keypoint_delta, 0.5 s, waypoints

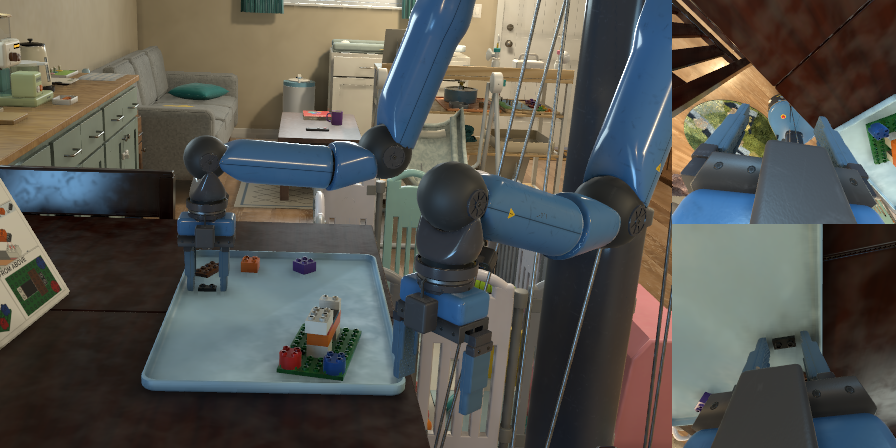R -204 527 1341, 0 100 0, -100 0 -5, 46. L 134 447 848, 0 100 0, -64 0 77, 94. Base. Camera 547, 1 29 96, 100 -4 0

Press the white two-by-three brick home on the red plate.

R501501500485500499511499501 L500500500 B500500500
